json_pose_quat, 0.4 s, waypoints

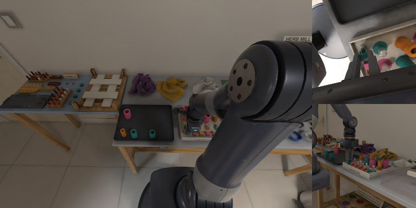R 342 -18 865, 0 0 -100, 100 -2 0, 18. Base. Head 0 50. Camera 18 153 1472, 64 0 -77, 0 -100 0
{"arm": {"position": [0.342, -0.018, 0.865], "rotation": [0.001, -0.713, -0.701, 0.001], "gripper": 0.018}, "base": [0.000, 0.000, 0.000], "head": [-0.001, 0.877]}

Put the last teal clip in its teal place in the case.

{"arm": {"position": [0.342, -0.018, 0.849], "rotation": [0.000, -0.713, -0.701, 0.000], "gripper": 0.012}}
